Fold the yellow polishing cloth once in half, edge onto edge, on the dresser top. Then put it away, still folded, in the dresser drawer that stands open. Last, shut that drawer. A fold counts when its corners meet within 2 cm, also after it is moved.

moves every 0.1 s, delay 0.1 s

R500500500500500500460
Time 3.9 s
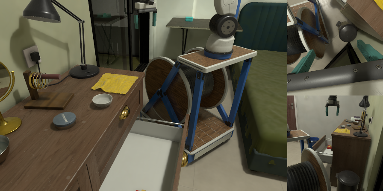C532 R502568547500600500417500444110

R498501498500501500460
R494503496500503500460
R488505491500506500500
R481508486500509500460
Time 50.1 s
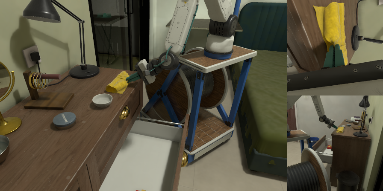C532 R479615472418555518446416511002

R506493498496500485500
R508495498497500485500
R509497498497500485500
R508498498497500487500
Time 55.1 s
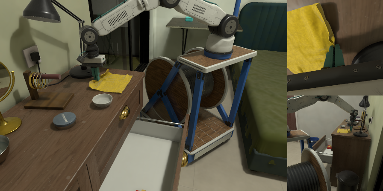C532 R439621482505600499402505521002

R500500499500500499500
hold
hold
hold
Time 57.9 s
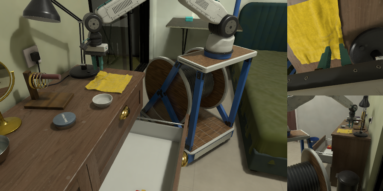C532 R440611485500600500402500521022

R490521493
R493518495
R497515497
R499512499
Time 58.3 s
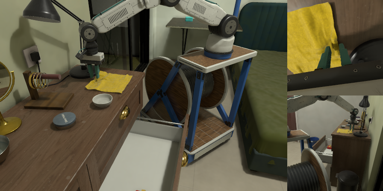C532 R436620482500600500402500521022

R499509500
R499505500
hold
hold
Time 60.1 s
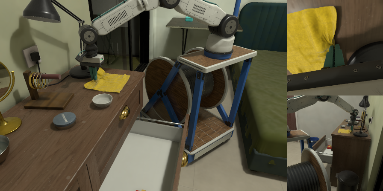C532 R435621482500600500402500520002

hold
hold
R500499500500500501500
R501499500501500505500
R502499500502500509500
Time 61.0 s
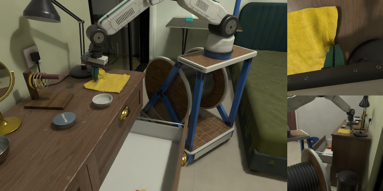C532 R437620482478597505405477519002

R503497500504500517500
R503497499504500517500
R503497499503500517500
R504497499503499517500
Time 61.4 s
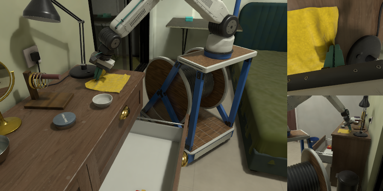C532 R438619482453588510414452517002

R503496499504499517500
R503496499504500517500
R503495499504500517500
R504494499504500517500
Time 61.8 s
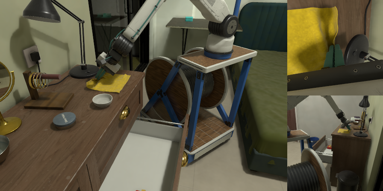C532 R440617481433573513429431514002

R505493498503500517500
R506493498503500518500
R506493498504500518500
R508494498503500516500
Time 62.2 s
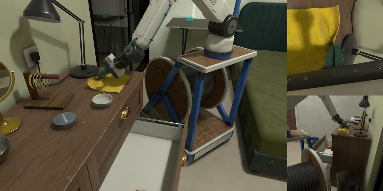C532 R443615480416552516449415509002

R514495496502500512500
R518496495501500507500
R516497496501500503500
R512499498
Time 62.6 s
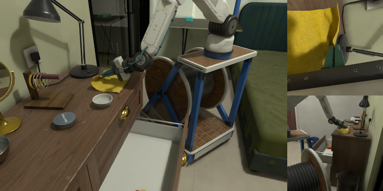C532 R449613479409538517463408507002

R506500499
R502500500
hold
hold
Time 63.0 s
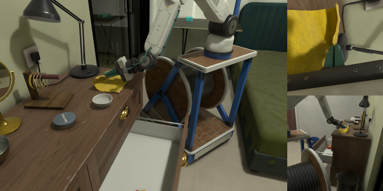C532 R451612478409538517463407507002

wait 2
R501500500500500496500
R502501500499501490500
R502502500499501486500
R503503500500501483500
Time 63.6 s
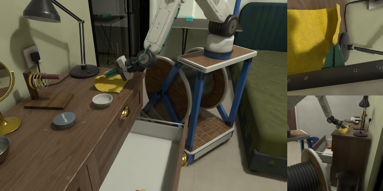C532 R452613478414547518454412508002

R503502500499501482500
R503502499499500482500
R503501498499500485500
R503501499499500488500
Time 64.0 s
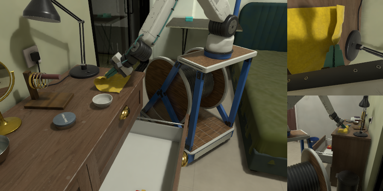C532 R453614478429568518432427509002

R502501500499500493500
hold
hold
hold
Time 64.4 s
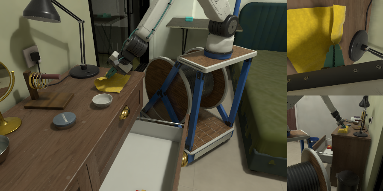C532 R454614478435574517426433510002

R504500499
R510501497
R519502495
R525503494
R527503493500500501500
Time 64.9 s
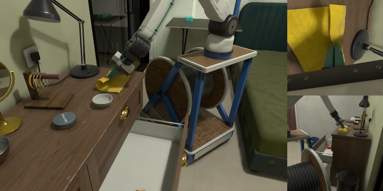C532 R460615476435574517427433509002

R528504494499500503500
R527507493498500505500
R524508494497500507500
R518506495497500506500
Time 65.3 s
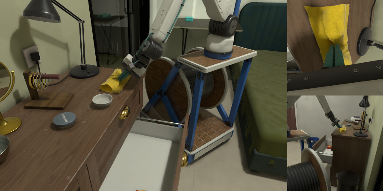C532 R472617473430570516431429511002

R512504497498500503500
R505502498499500501500
hold
hold
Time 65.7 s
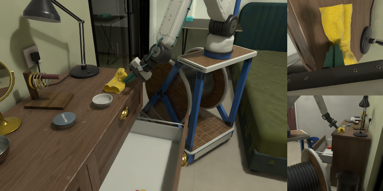C532 R476619472427567514434426513002

R500500501
hold
R501499500501500499500
R502497500502500496500
R504495500504501492500
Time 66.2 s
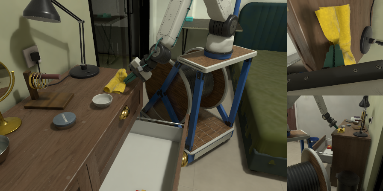C532 R477619472428568515433427512002

R507493499505501488500
R511493498504501486500
R514494497502501486500
R516496496500501487500
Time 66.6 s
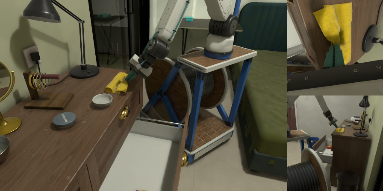C532 R480616472441579520421439509002

R514498497499501490500
R509499498499501493500
R504500499
hold
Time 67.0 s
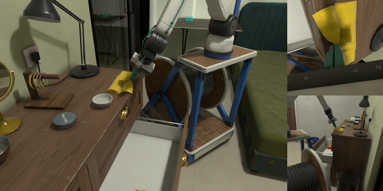C532 R485615470453586520414450510002

hold
hold
hold
R496500501499499503500
R491501502499499508500
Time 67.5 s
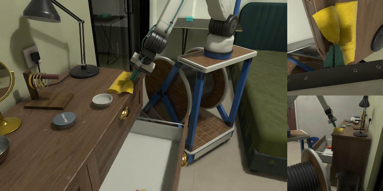C532 R485615470451585519415449510002

R487503503499499512500
R485504503498499514500
R485506503498499515500
R485507502498499515500
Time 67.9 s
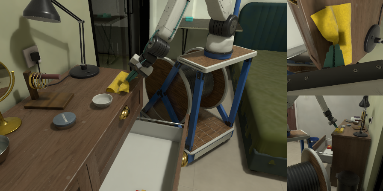C532 R478617472435574517427433511002

R488507502498499512500
R492506502498500509500
R495502501499500505500
hold
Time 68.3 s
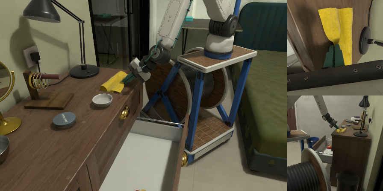C532 R474619472425565514436424512002

R500500500
hold
R500499500500501501500
R499495500500503502500
R499491500501505502500
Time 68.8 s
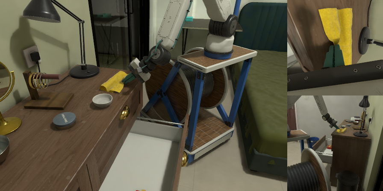C532 R474619472424564516438423513002

R497486500501508504500
R495483501501510505500
R490486503501508503500
R485491504
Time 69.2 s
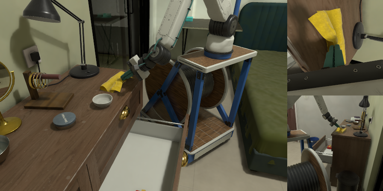C532 R472612473424560526444420519002

R485496504501501501500
R490499502
R495500501
hold
